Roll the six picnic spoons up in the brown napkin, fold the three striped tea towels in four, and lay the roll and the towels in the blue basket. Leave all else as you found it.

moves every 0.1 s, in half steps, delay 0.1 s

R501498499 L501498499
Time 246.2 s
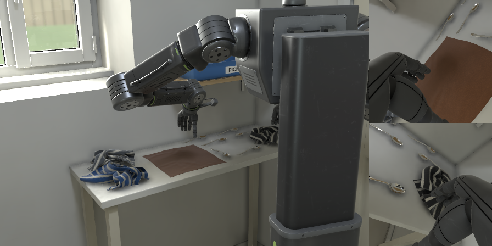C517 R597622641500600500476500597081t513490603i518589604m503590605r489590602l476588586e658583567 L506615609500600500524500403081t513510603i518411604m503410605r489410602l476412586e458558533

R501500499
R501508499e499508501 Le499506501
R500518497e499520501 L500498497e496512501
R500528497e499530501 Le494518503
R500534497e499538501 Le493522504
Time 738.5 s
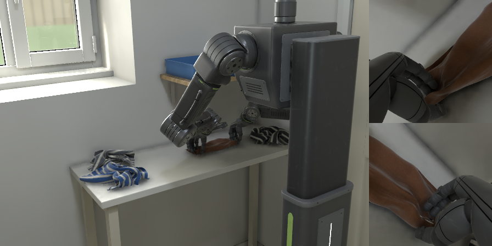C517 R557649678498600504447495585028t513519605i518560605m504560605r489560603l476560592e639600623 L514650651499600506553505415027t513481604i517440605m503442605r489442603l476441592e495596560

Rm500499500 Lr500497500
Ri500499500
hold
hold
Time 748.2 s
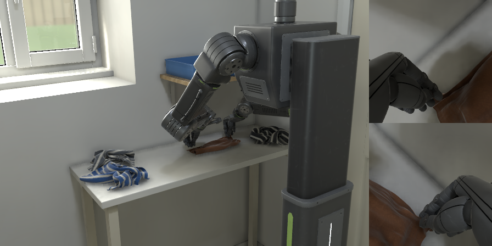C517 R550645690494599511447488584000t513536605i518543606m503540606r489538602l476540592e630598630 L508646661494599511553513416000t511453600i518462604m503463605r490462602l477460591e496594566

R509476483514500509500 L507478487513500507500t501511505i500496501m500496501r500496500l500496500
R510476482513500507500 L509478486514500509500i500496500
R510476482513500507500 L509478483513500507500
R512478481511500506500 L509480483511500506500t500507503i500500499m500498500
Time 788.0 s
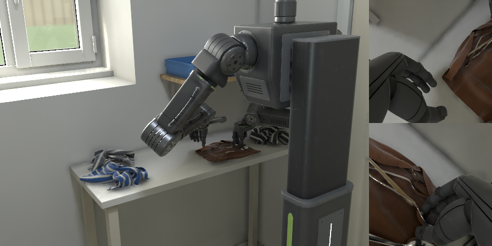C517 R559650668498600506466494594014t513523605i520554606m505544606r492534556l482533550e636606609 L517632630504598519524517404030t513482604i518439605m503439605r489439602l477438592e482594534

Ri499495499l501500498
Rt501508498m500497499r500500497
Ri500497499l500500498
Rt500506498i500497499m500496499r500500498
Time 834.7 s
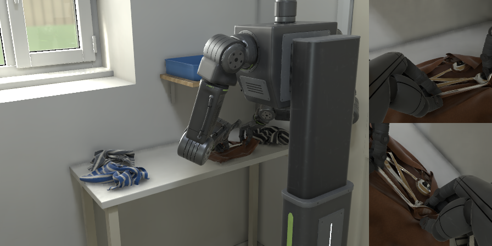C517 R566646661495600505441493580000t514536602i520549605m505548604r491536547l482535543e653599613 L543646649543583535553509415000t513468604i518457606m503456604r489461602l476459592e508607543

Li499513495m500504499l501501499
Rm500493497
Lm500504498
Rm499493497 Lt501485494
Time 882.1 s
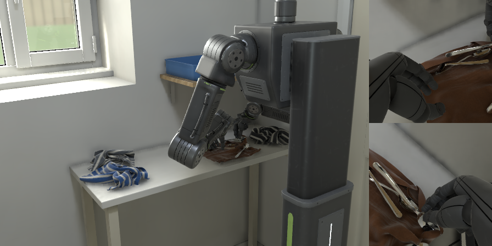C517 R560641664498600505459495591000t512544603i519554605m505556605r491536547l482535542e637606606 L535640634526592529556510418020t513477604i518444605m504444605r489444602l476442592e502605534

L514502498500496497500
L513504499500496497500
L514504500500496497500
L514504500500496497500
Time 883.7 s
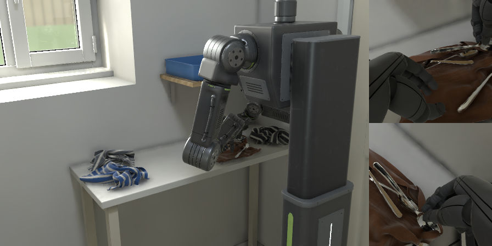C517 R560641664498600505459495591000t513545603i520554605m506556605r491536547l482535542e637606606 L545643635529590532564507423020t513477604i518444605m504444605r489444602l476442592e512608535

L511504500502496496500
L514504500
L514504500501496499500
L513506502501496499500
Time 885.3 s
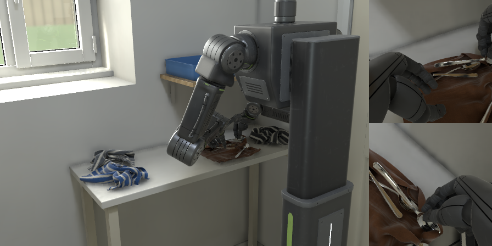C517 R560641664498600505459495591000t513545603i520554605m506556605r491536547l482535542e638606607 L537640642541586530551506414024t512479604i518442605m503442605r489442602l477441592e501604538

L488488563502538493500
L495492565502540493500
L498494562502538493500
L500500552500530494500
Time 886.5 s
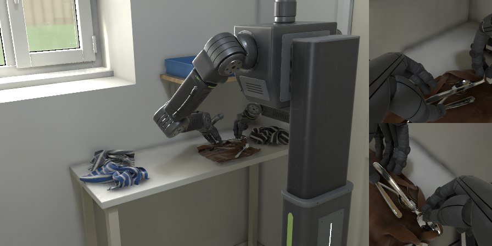C517 R560641664498600505459495591000t513545603i520554605m506556605r491536547l482535542e638606607 L538643662555583514517505402024t513479604i518442605m503442605r489442602l477441592e489590565

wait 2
Lt500497500i500502500m500503500r500502500l500502500
Lt500495500i500505500m500505500r500504500l500505500
Lr500504500
Lt500496500i500505500m500505500r500504500l500505500
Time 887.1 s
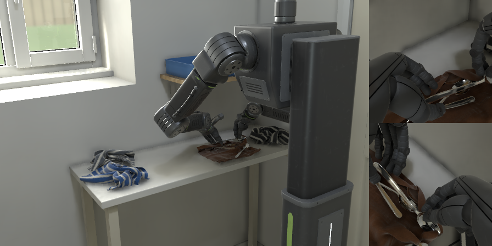C517 R560641664498600505459495591000t513545603i520554605m506556605r491536547l482535542e638606607 L538643662555583514517505402019t513476604i518444605m503445605r489443602l477443592e490590566

Lt500496500i500505500m500505500r500504500l500505500
Li500505500m500505500r500504500
Lt500496500i500505500m500505500r500504500l500505500
Lt500496500i500505500m500505500r500505500l500505500
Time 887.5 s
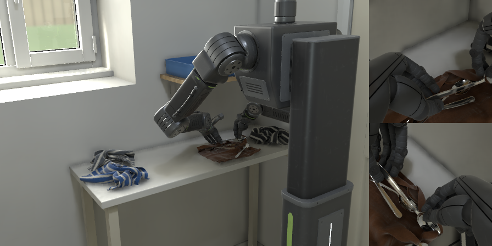C517 R560641664498600505459495591000t513545603i520554605m506556605r491536547l482535542e638606607 L538643662555583514517505402008t513472604i518450605m503451605r489449602l477449592e490590566

Lt500496500i500505500m500505500r500505500l500505500
Lt500496500i500505500m500505500r500505500l500504500
Lt500497499i500503499m500501499r500507500l500505500
Lt501488495i499507496m500501498r500506500
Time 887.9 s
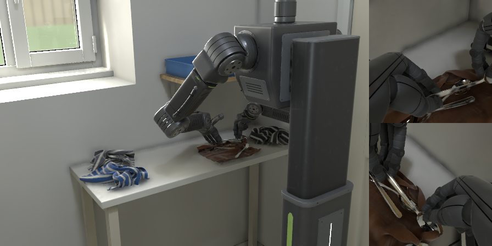C517 R560641664498600505460495591000t513545603i520554605m506556605r491536547l482535542e638606607 L538643662555583514517505402000t513469605i518455606m503457605r489454602l477455592e490590566

Lt502481491i499511494m500503497
Lt503479490i499511494m500504498
Lt502482492i499512494m500505498r500501500l500501500
Lt502485493i498515493
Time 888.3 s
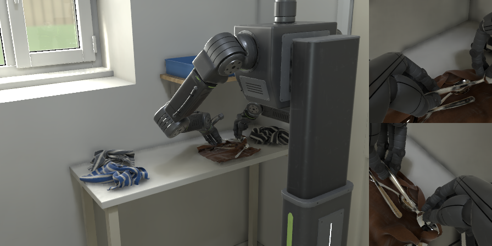C517 R560641664498600505460495591000t513545603i520554605m506556605r491536547l482535542e638606607 L538643662555583514517505402000t513464603i519454606m503458604r489460602l477458592e490590566

Lt501486494
Li497516493m501502499
hold
hold
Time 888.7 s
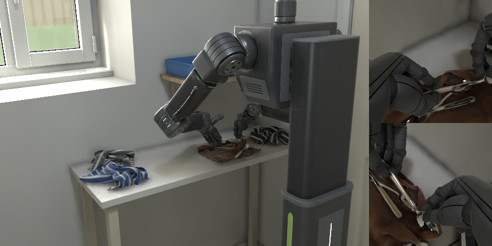C517 R560641664498600505460495591000t513544603i520554605m506556605r491536547l482535542e638606607 L538643662555583514518505402000t514463603i519454606m503460603r489461602l477459592e490590565

hold
Rt500511495m500496498
Rt500508497i499495499m500497499
Rt500506497i499496499m500498499
Rt500505498i500496499l500500501
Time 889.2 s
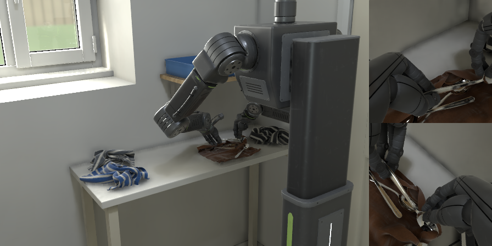C517 R560641664498600505459495591000t513544603i519554606m506556605r491536547l482535542e638606607 L538643662555583514517505402000t513463603i514455605m504459604r489461602l477459592e490590566

Rt500504498m500498499r500500501
Rm500499500
Rt500504499r500500502l501500501
Rt499503499i499497499l501499502 Lt500486494i502516492m500503498r500501500
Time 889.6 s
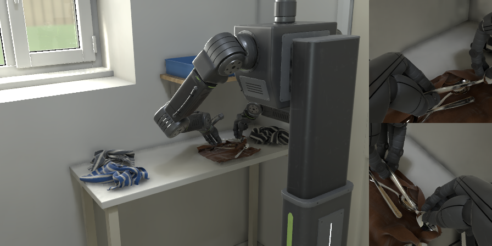C517 R560641664498600505459495591000t513543603i520554606m506556605r491536548l482535543e638606607 L538643662555583514517505402000t513463602i514455605m504459604r489461602l477459592e490590566

Rr500499501
Rr500499501
Lt503487494i499506498m500502499r500497500l500497500
Rt501504499i500498500 Lt503491495i498503499r501500500l500501500
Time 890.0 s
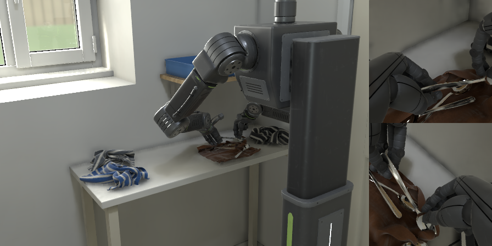C517 R560641664498600505460495591000t512543604i519554605m506556605r492535550l482534545e638606607 L538643662555583514517505402000t512459601i519462602m503459603r489461602l477459592e490590566

Rt501508497i500496499m500498499 Lt502500500i499500500m500500501r500501500
Rt502513494i499494498m500496498r500500499 Lt502499500i499501500
Ri499493498m500495498r500501498l500501499 Lr500497500l501497500
Rt502512495i499492498m499494498 Lt503496498i499504498m500501499
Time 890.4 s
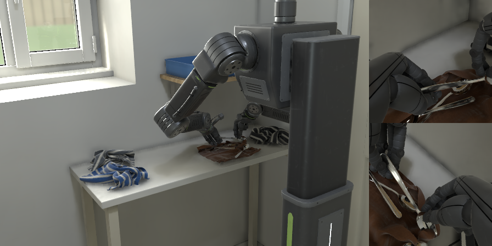C517 R560641664498600505460495591000t512544603i520554605m506556605r492535550l482534545e638606607 L538643662555583514517505402000t511460602i518458605m503458604r489462602l476460592e490590565

Rr500501498l500501498 Lt503494498i499506498m500502499
hold
Ri499493498 Lt503494498i499506498m501503499
Lt503493497r500502500l500501500
Lt503495498i499504498m501502499r499500500l499500500
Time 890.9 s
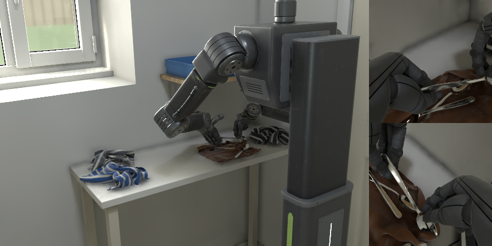C517 R560641664498600505460495591000t512544603i520553605m505555605r492536547l482535543e638606607 L538643662555583514517505402000t511459602i518459605m503458604r490458602l477456592e490590566

Lt502503500i500497499m500496500r499495500l499495500
Lt502513502i500491500m500489501r500487501l499490500
Lt502516503i500488501m500489501r500490500l500488500
Lm500491501r501492500
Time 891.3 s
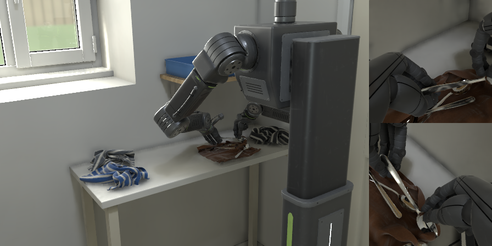C517 R560641664498600505460495591000t512544603i520553605m505555605r492536547l482535543e638606607 L538643662555583514517505402000t512465602i518454604m503451605r489451603l476450592e490590566

Lm500496500
Li500498500
hold
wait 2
Rt503513495m500495499
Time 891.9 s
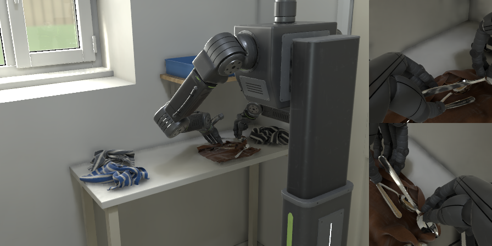C517 R560641664498600505459495591000t512544603i520553605m505555605r492536547l482535543e638606607 L538643662555583514517505402017t513476605i518446605m503445605r490445602l476444592e490590566

hold
hold
hold
L500494500500500503500
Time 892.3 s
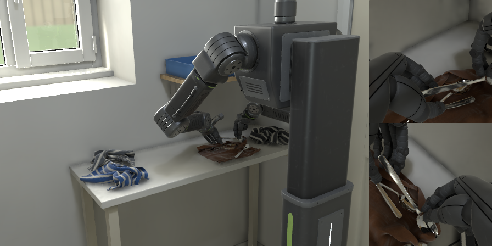C517 R560641664498600505459495591000t512544603i520553605m505555605r492536547l482535543e638606607 L538643662555583514517505402017t513476605i518446605m503445605r490445602l476444592e490590566

L501488501500502506500
L501482501500502506500
L501482501500502506500
L501488501
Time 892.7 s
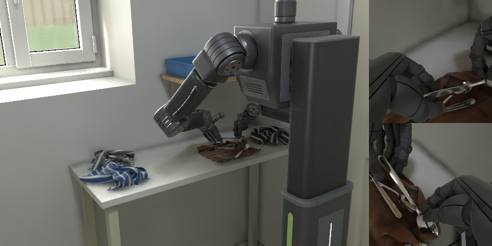C517 R560641664498600505459495591000t512544603i520553605m505555605r492536547l482535543e638606607 L538641662553584513516505401017t513476605i518446605m503445605r490445602l476444592e490590566

hold
hold
L500498497
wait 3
L503494494500502503500
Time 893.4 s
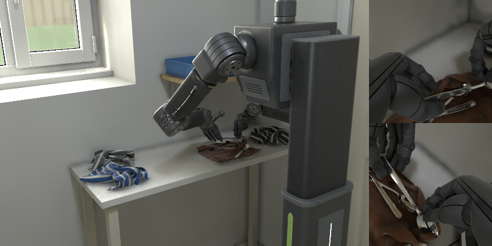C517 R560641664498600505459495591000t512544603i520553605m505555605r492536547l482535543e638606607 L538640663552585513516505401017t513476605i518446605m503445605r490445602l476444592e489589566

L503488492500502506500
hold
hold
hold
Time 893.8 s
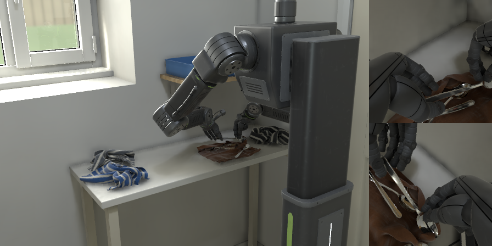C517 R560641664498600505459495591000t512544603i520553605m505555605r492536547l482535543e638606607 L538639662550586512515505401017t513476605i518446605m503445605r490445602l476444592e489589566

hold
Lt500494500i500505500m500505500r500506500l500506500
hold
Lt500494500i500506500m500505500r500506500l501506500
Lt500495500i500506500m500505500r500506499l501506500
Lt500495500i500506500m500505500r500506500l500506500
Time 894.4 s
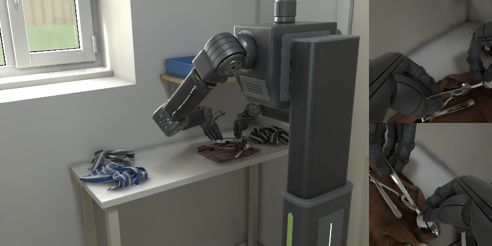C517 R560641664498600505459495591000t512544603i520553605m505555605r492536547l482535543e638606607 L538639662550586512515505401007t513470605i518451606m504450605r490451603l476449592e489589566

Lt500495500i500506500m500505500r500505500l500505500
Lt500498500i500503500m500505500
Lt500493497i500505498m500502499r500505500l500505500
Lt501490496i499506497
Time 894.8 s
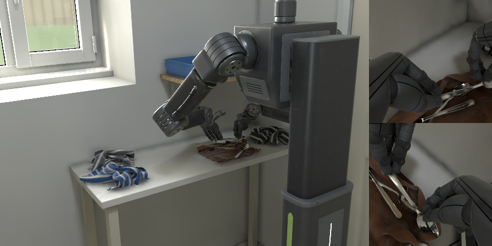C517 R560641664498600505459495591000t512544603i520553605m505556605r492536547l482535543e638606607 L538639662550586512515505401000t513467605i518456606m503455606r490457602l477455592e489589566

Lt501487496i499506498m500503498
Li499506498m500506498r500502499
Lt501488495i500508497m500506497
Lt502487495r500502499
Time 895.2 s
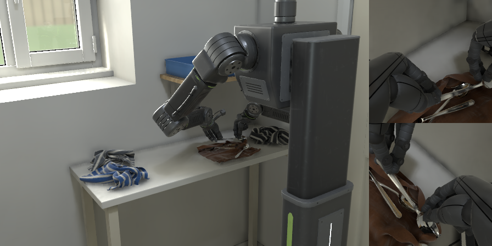C517 R560641664498600505459495591000t512544603i520553605m505556606r492536547l482535543e638606607 L538639662550586512515505401000t513463604i517458606m503455606r489460603l476460592e489589566

Lt502486494i499509497m501506497
Lt501493498i499505499m501503499r500501500
L502502496500498500500t500501500i499500500m500500501r501500500
L503504497t500501500i499499500m500499500r500499500l500499500
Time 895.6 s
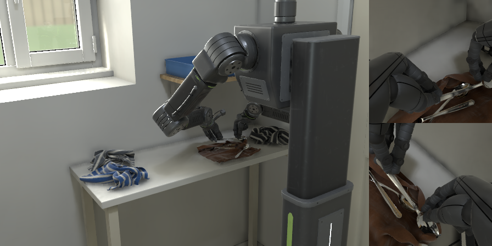C517 R560641664498600505459495591000t512544603i520553605m505556606r492536547l482535543e638606607 L538639662550586512515505401000t512463604i519458606m503455606r489461603l476460592e489589566

Lt500501500i500497500m500498499r500498500l500498500
L501500499t501501500i500497500m500498499r500497500l500497500
Lt501502500i500494501m500497500r500497500l500496500
Lt501508500i500491500m500493500r500485501l500488500
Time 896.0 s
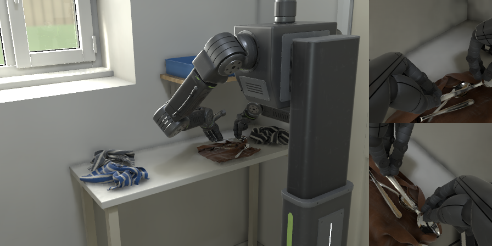C517 R560641664498600505459495591000t512544603i520553605m505556606r492536547l482535543e638606607 L538640662550586513516505401000t511466605i518458606m503453606r489458603l476457592e489590566

Lt501513500i501485500m500489500r500484500l500484500
Li500486500m500491499r501488499l500488500
Rt503513494m500494497 Lt500508500i500491500r500494499l500493500
Ll501496500
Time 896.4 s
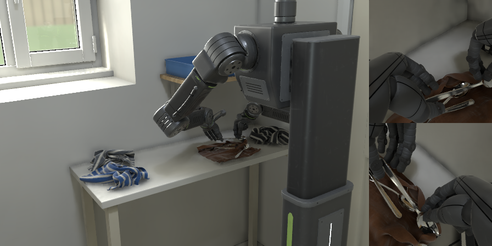C517 R560641664498600505459495591000t512545603i520553605m505556606r492536547l482535543e638606607 L538640662550586513516505401022t512478605i518443606m503442605r490443603l476442592e489590566

Li500499499
hold
hold
R500500497507500502500
R502500496516500502500
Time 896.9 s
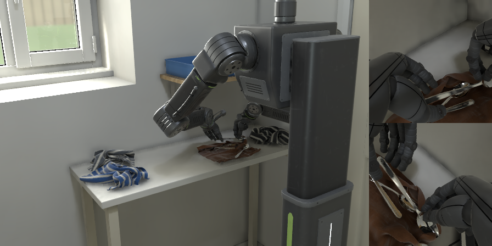C517 R560641664498600505459495591000t513545603i520553606m506556605r492536547l482535543e638606607 L538640662550586513516505401026t512480605i518441605m503441605r489441602l477439592e489590566

R500502494523500503500
R500500494524500505500
R500502494523500503500
R500500494523500503500
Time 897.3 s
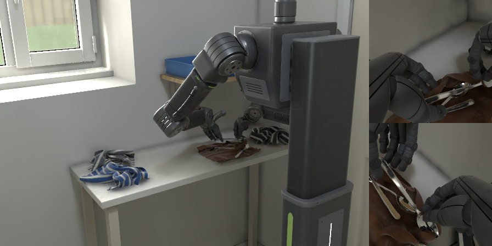C517 R560641664496599515460485590000t513545603i520553606m506556605r492536547l482535543e640607604 L538640662550586513516505401026t512480605i518441605m503441605r489441602l477439592e489590566

R500502494523500503500
R500500494524500505500
R503502494524500505500
R503502494524500505500
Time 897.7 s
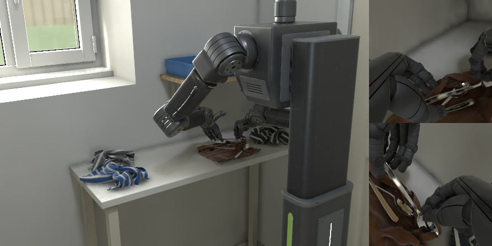C517 R560641664494596528460472587000t513545603i520553606m506556605r492536547l482535543e641607599 L538640662550586513516505401026t512480605i518441605m503441605r489441602l477439592e489590566

R502502493523500503500
R500500494523500503500
R500500494516500502500
hold
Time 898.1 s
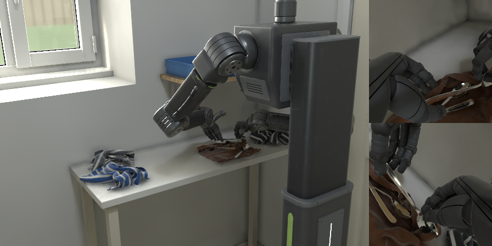C517 R560641664492591541461459583000t513545603i520553606m506556605r492536547l482535543e642607594 L538640662550586513516505401026t512480605i518441605m503441605r489441602l477439592e489590566

hold
hold
L502500496498498510500
L503502494497498520500
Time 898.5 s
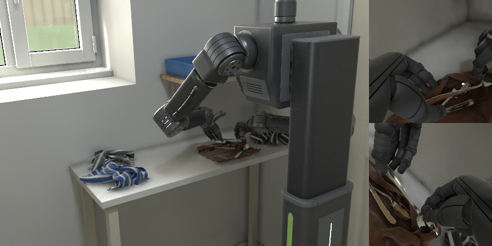C517 R560641664491589544461456581000t513545603i520553606m506556605r492536547l482535543e642607593 L538640662550586513516505401026t512480605i518441605m503441605r489441602l477439592e489590566

L503502494495496527500
L504502496496496528500
L501500499498496521500
L501500499
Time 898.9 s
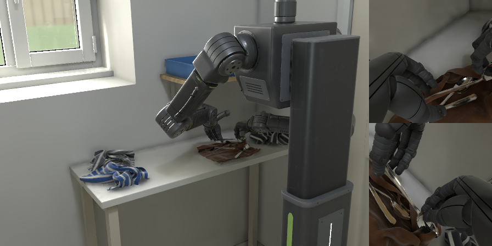C517 R560641664491589544461456581000t513545603i520553606m506556605r492536547l482535543e642607593 L538641661538592511517505402026t512480605i518441605m503441605r489441602l477439592e492591566

hold
hold
L500498497
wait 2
Lt500494500i500504500m500505500r500506500l500504500
